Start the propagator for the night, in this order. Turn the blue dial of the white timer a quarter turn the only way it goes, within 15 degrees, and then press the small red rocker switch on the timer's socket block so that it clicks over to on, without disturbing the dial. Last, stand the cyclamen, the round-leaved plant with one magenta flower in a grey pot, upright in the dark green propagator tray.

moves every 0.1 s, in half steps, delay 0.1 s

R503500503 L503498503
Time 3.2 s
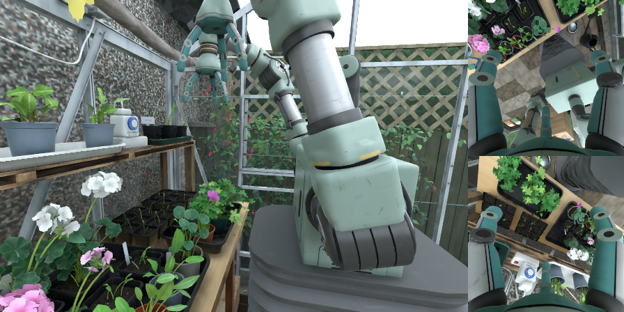C509 R478480446500600500481500402142t500418647i571541647m429541647e538456464 L490468384500600501519499598142t500582647i571459647m429459647e520449336

R504500501t500508503i497498502m503498502 L502498501
R503500503t500537510i482491507m517490507 L503498505
R504502507t500569507i462482510m536479510 L502498509
Rt500592489i451476507m547472507
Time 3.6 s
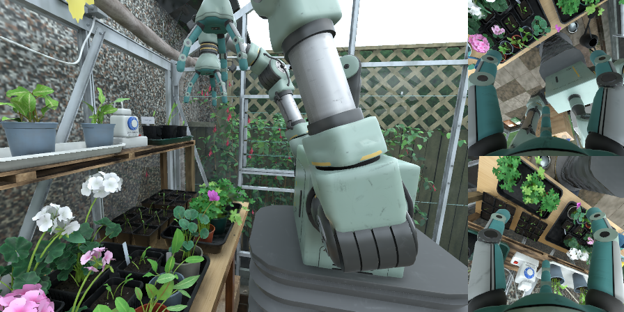C509 R478480445500600500481500402122t500438654i563537651m437536651e538455463 L490468384500600501519499598142t500582647i571459647m429459647e519449335

R503500505t500580476i456479503m543474502
Rt500547478i472486499m527484499
hold
Rt500508493i495497499 L503498503
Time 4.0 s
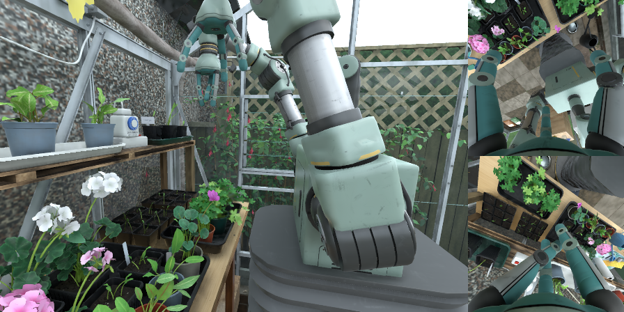C509 R478480446500600500481500402031t500527635i517515657m482510656e538455464 L490468384500600501519499598142t500582647i571459647m429459647e519449337

Rt500505496i502501500 L503498503
R502502513501500504500t500505495i502501500
R498502535502502509500t500502498i500500499 L502498501
R494500569504502514500i499500499
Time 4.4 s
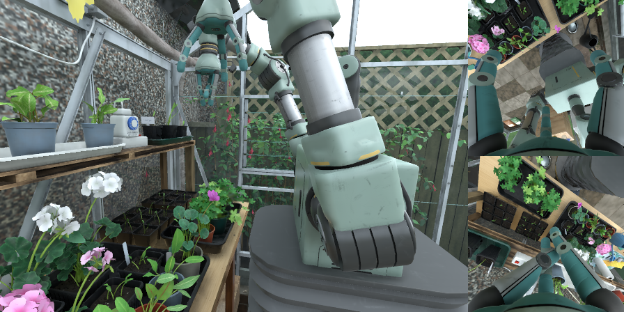C509 R478480447499600500481500402028t500534629i509510655m485508655e538456464 L490468384500600501519499598142t500582647i571459647m429459647e519449337

R488498601506504521500t500499501i504502501
R484498621509504526500e513524552
R481500630510506528500t500499501e514530558
R481500632510506528500t500499501e512530556
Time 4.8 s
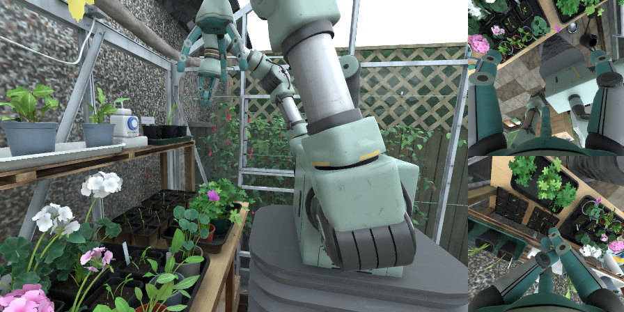C509 R475480463487599504479501402027t500534629i509510655m485508655e541458472 L490468384500600501519499598142t500582647i571459647m429459647e519449336

R481500632510506528500t500500501e510532555
R481498630510504528500e508536555
R481500632510504528500i500500499
R481500632510506528500
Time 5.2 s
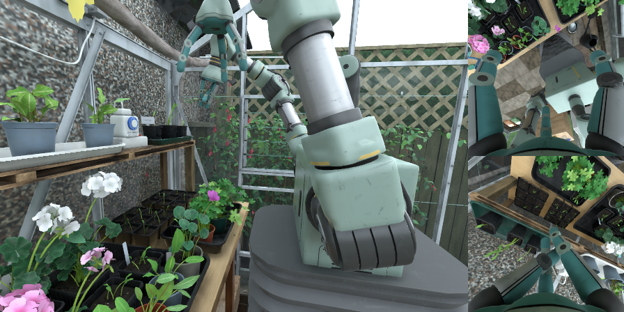C509 R471479486471595511475503403027t500533630i509510655m485508655e544465484 L490468384500600501519499598142t500582647i571459647m429459647e519449336

R481500632510506528500
R481500630512506529500i506504501
R481500630512506529500
R481500630510506528500
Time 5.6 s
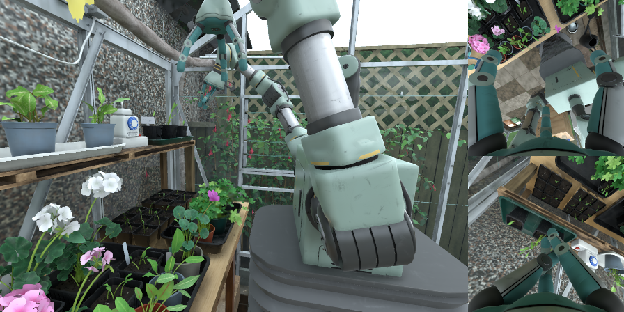C509 R467479509456588518471505404025t500533630i507508654m485508655e546472492 L490468384500600501519499598142t500582647i571459647m429459647e519448336

R482500628510504528500
R483500610510504524500
R488500588507504519500
R493500556505502512500
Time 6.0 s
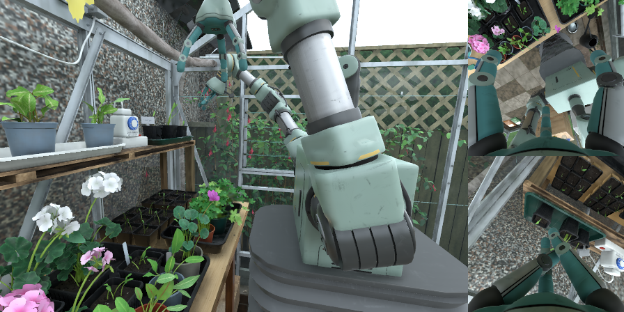C509 R463479529444579524468506405026t500533630i508509654m485508655e545478497 L490468384500600501519499598142t500582647i571459647m429459647e519448336

R497500530502502507500
R501500511 L504498501
hold
hold
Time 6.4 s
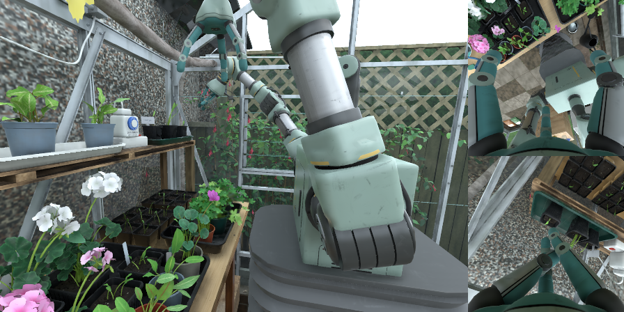C509 R462479535441577525467505406026t500533630i508509654m485508655e544480499 L490468384500600501519499598142t500582647i571459647m429459647e519448336

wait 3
R505500506
hold
hold
R503502505
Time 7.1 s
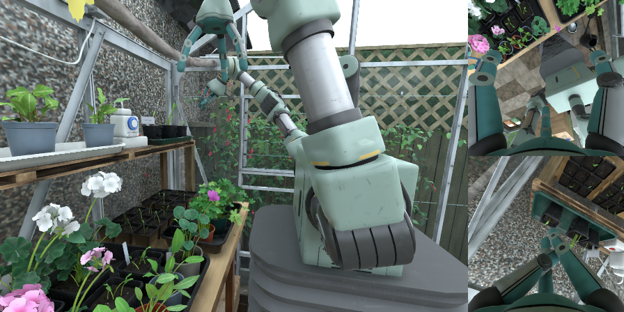C509 R462479535441577525467506406026t500533630i508509654m485508655e545480499 L490468384500600501519499598142t500582647i571459647m429459647e519448336

hold
hold
R492514514502500507500
R479530527505500512500
R461554545509500519500
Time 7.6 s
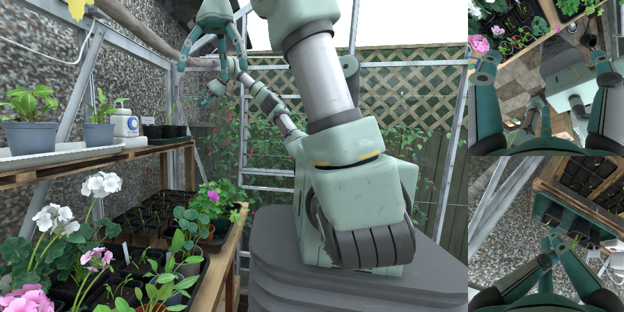C509 R461480536440576526467506406026t500533630i508509654m485508655e545481499 L490468384500600501519499598142t500582647i571459647m429459647e519448336

R449570558511500526500
R438580565512500531500
R435582568513500533500
R435582568513498533500
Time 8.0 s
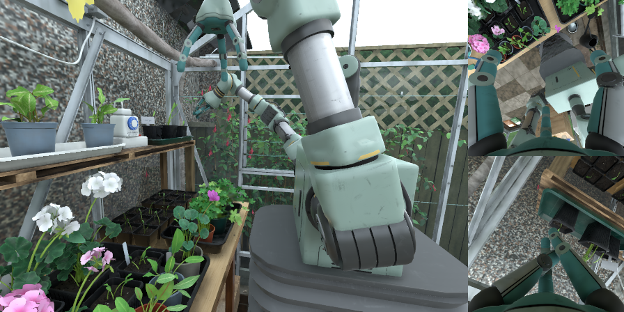C509 R451491545430564531466507406026t500533630i508509654m485508655e547493507 L490468384500600501519499598142t500582647i571459647m429459647e519448336

R438582567514498531500
R445574557511500526500
R452564542507500519500
R458552527505500512500
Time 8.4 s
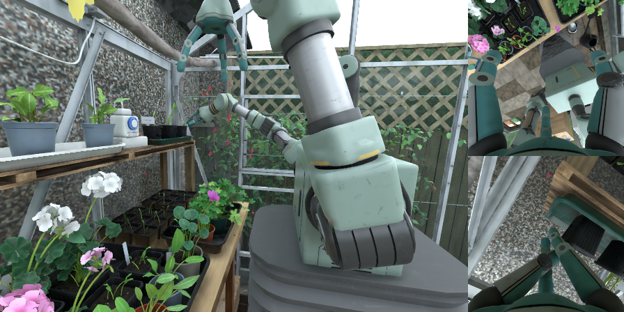C509 R440504556420549534465508407026t500533630i508509654m485508655e546507513 L490468384500600501519499598142t500582647i571459647m429459647e519448336

R463546518
R466542509
R468536501
R479524487
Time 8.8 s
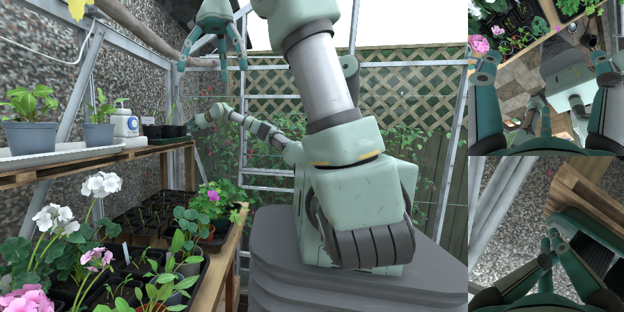C509 R433512558418546535464508407026t500533630i508509654m485508655e542512514 L490468384500600501519499598142t500582647i571459647m429459647e519448336

R487512475
R493504469
R495502467
R495502467t500501499
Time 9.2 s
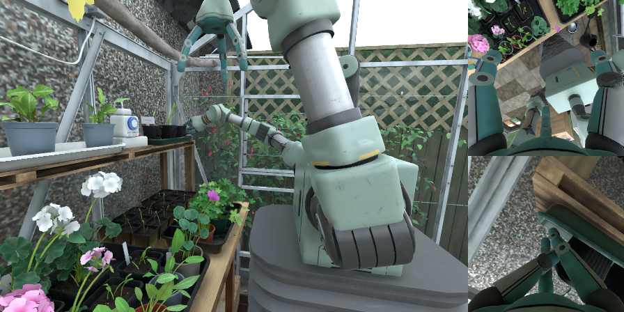C509 R431514554418546535464508407026t500533630i508509654m485508655e541513514 L490468384500600501519499598142t500582647i571459647m429459647e519448336

R495502467
R495500467e503488497
R498498472e503486497
R510488486
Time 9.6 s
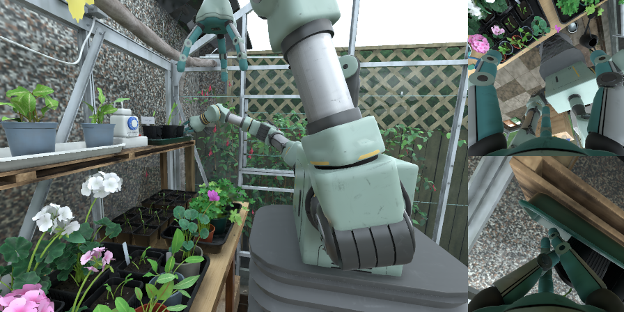C509 R429514548418546535464508407026t500534630i508509654m485508655e542512514 L490468384500600501519499598142t500582647i571459647m429459647e519448336

R529476502
R555456506
R574442497
R588432485506496500500
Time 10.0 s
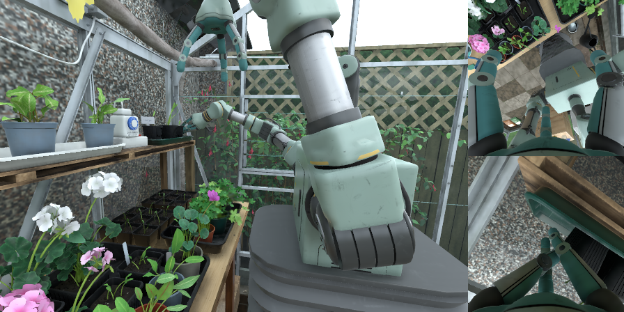C509 R435509547418546535464508407027t500534630i508509654m485508655e546511514 L490468384500600501519499598142t500582647i571459647m429459647e519448336

R592432480515492500500
R584440477525486499500
R575450479534482498500
R567458480539480497500
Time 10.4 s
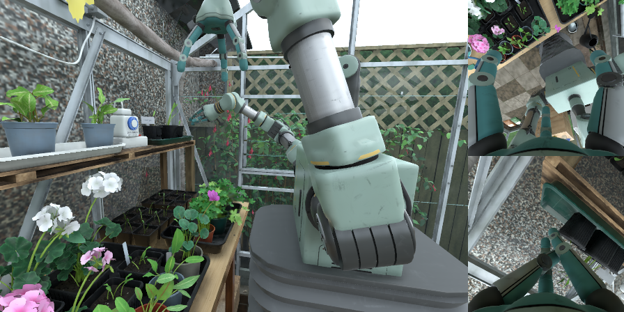C509 R449498542416542535469517406027t500534630i508509654m485508655e557511516 L490468384500600501519499598142t500582647i571459647m429459647e519448336

R560462481539480497500
R555466483534482498500
R546472485530486499500
R532484491519490499500
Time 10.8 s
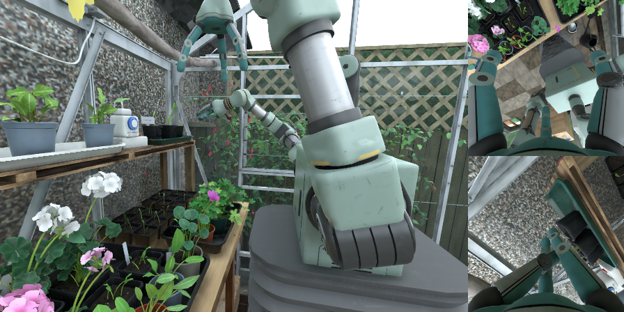C509 R459491539413536534480538410027t500534630i508509654m485508655e565514518 L490468384500600501519499598142t500582647i571459647m429459647e519448336

R516494496
hold
R503500503500500500500
hold
Rt500499501i504503501
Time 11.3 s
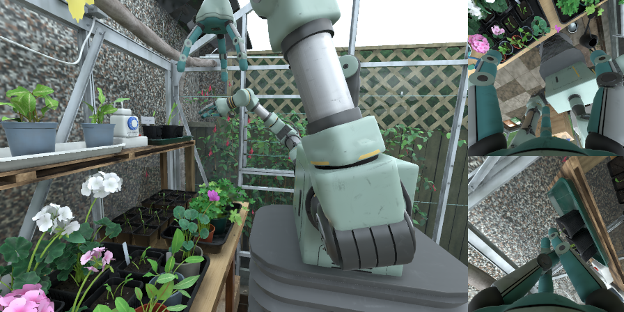C509 R462489538412534534483544412027t500534630i508509654m485508655e568515518 L490468384500600501519499598142t500582647i571459647m429459647e519448336

R501502502t500485512i513507503m491505502
Rt500454524i533517502m473516501
Rt500423525i550525497m459525497
Rt500404507i547523493m454527491
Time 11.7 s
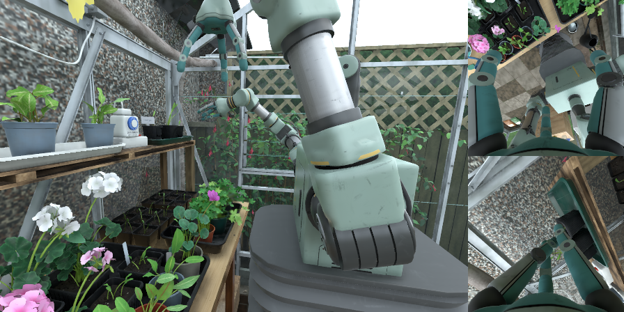C509 R462489538412534534483544412031t500507647i524517658m471516657e568515518 L490468384500600501519499598142t500582647i571459647m429459647e519448336

Ri540520489m465521490
hold
Rt500483493
Rt500492497
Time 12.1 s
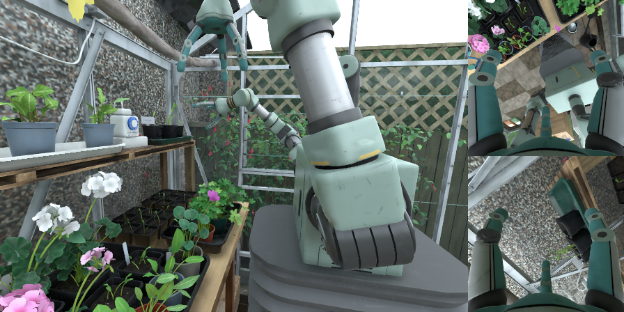C509 R462489538412534534483544412140t500424649i568539649m431540648e568515518 L490468384500600501519499598142t500582647i571459647m429459647e519448336

R505502506502498501500t500500498i498499499m502498499
R511504512510492503500t500511499i490494499m510494499
R519508520519484506500t500513499
R523512528528476511500t500511500i492495499m509495499
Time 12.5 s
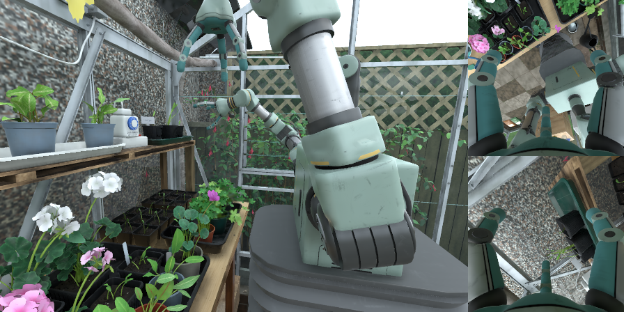C509 R462489538411532533485547413131t500426647i564537647m436537647e568516518 L490468384500600501519499598142t500582647i571459647m429459647e519448336

R526514531532474512500t500507500i491495499m509495499
R524516530533474514500t500505500i490494500m510494500
R523516526535474515500t500504500i489494500m511494500
R519518520537476517500t500505500i489494500m511494500
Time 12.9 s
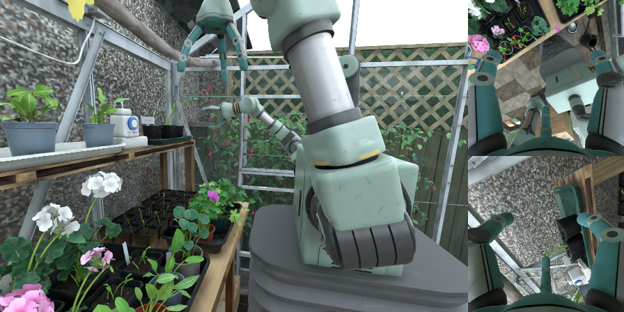C509 R466491543405521524494562422108t500436647i553530646m447530646e574524519 L490468384500600501519499598142t500582647i571459647m429459647e519448336

R516518517537478517500t500507500i489494500m511494500
R513518512538480518500t500508500i489494499m511494499
R510520507538480518500t500509500i489494495m511494495
R506520502538482520500t500509500i490494491m510494491
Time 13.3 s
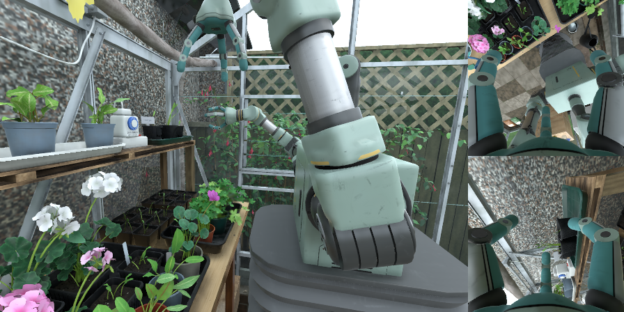C509 R468494544401507514496577437083t500444647i540523646m460523646e580531519 L490468384500600501519499598142t500582647i571459647m429459647e519448336

R503522497538486520500t500509500i489494488m511494488
R497520489540488520500t500511496i496498494m504498494
R493522481542490521500t500512492i496498494m503498494e509522497
R487522473542492521500t500512489m501499497e505520497
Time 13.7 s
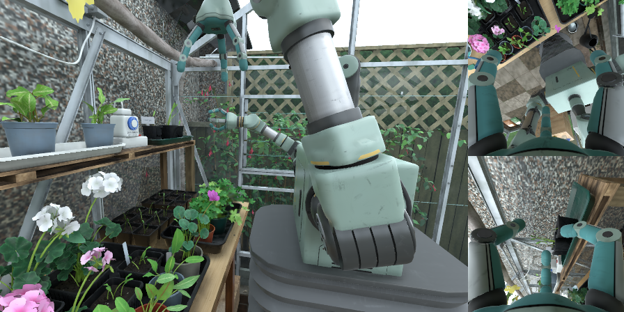C509 R468496542400493505491589456058t500457645i529517635m471517635e584535519 L490468384500600501519499598142t500582647i571459647m429459647e519448336

R483522466541494523500t500510491i499499499m501499499e499520498
R476522455540498520500t500509498i493496496m507496496
R469522445542500519500t500497503i500499500m501500500
R462522432543504517500t500499500i501500500
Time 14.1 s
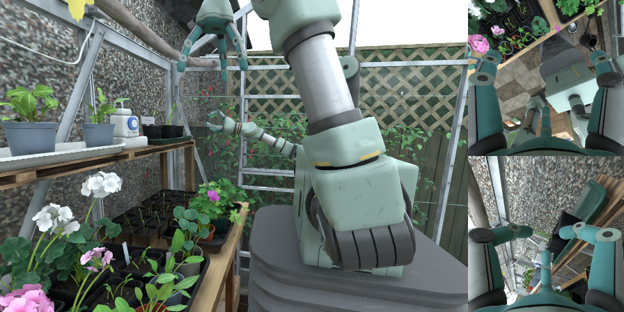C509 R464499535402480499481596479043t500469636i525515632m475515632e584539519 L490468384500600501519499598142t500582647i571459647m429459647e520449336

R457520422543506515500t500501496i501500500m500500501
R454518411542508513500t500502495i502501501m498501501
R451514401543508509500t500501497i501501500m499500500
R451512393544510505500
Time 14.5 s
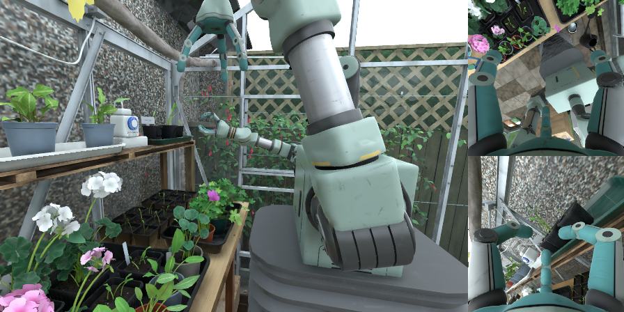C509 R457502520404472497472596505046t500469633i527515632m474515633e582539519 L490468384500600501519499598142t500582647i571459647m429459647e520449336

R450510391544512501500
R451508387542514498500e434438503
R451504385542516494500e423436500
R456502382540518491500e414434495
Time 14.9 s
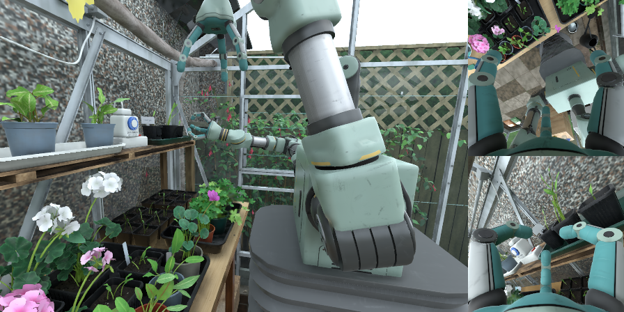C509 R448502500404472497473591531047t500468633i527516632m473515633e575530520 L490468384500600501519499598142t500582647i571459647m429459647e520449336

R459500381540520487500e403424487
R463500382540520485500e396412477
R464498385538520484500e388398464
R466498385538520484500e380386447
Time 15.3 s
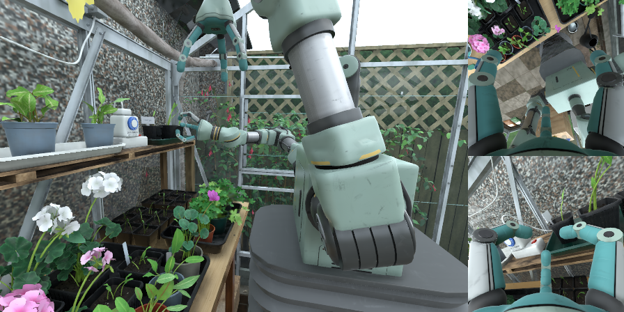C509 R440503479402480502484582554047t500468633i527516632m473515633e560518518 L490468384500600501519499598142t500582647i571459647m429459647e520448336

R468496386536522484500
R467498388537522482500
R467496388536524479500
R467498390534524479500
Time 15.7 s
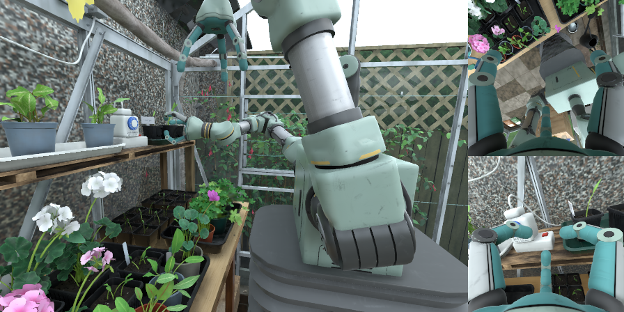C509 R434503460401489511500569572047t500468633i527516632m473515633e541500509 L490468384500600501519499598142t500582647i571459647m429459647e520448336

R469496390532524478500e389388358
R474498406527520481500e412408364
R482498430521516486500e435430384
R491500460e459458423
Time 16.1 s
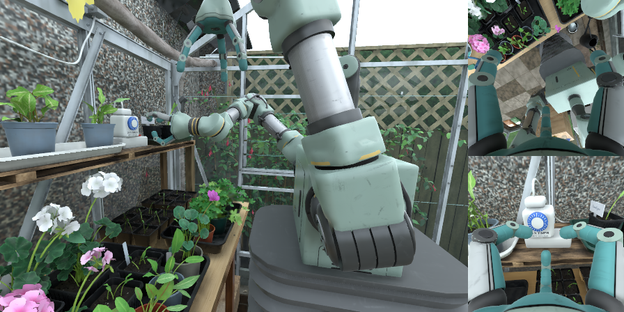C509 R428502441403498522518553583047t500468633i527516632m473515633e523483489 L490468384500600501519499598142t500582647i571459647m429459647e520448336

hold
hold
hold
R503500505500500500500
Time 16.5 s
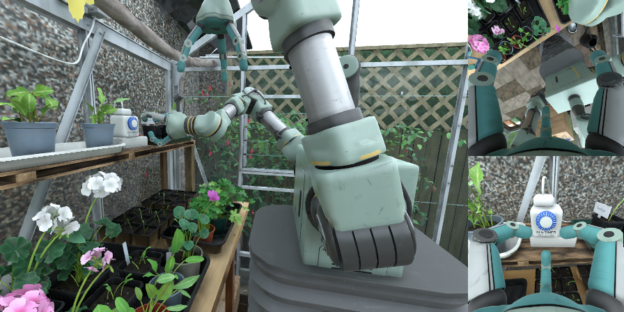C509 R427502438403500525522550584047t500468633i527516632m473515633e519478481 L490468384500600501519499598142t500582647i571459647m429459647e520448336

R501500504
R484500510
R464500514
R446502519
R439500521500502500500
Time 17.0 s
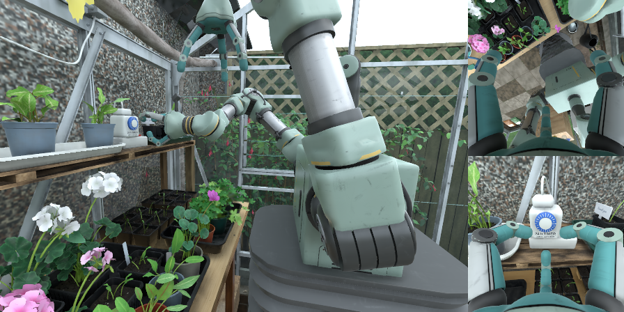C509 R424502439403500525522550584047t500468633i527516632m473515633e518479481 L490468384500600501519499598142t500582647i571459647m429459647e520448336

R448500520
R460500515
R472500510
R477500508
